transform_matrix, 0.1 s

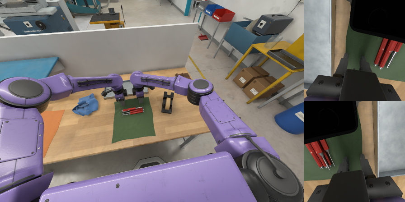R 571 -8 16, 0 0 -100, 100 1 0, 34. L 570 121 16, 0 0 -100, -100 0 0, 34. Base. Head -10 55. Camera 121 -12 626, 56 -10 -82, -17 -98 0
right matrix: -0.007 1.000 -0.001 0.571 1.000 0.007 -0.003 -0.008 -0.003 -0.001 -1.000 0.016; gripper: 0.034
left matrix: 0.002 -1.000 -0.002 0.570 -1.000 -0.002 -0.003 0.121 0.003 0.002 -1.000 0.016; gripper: 0.034
base: 0.000 0.000 0.000
head: -0.173 0.960

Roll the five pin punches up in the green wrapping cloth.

right matrix: -0.007 1.000 -0.001 0.571 1.000 0.007 -0.003 -0.008 -0.003 -0.001 -1.000 0.012
left matrix: 0.002 -1.000 -0.002 0.570 -1.000 -0.002 -0.003 0.121 0.003 0.002 -1.000 0.013
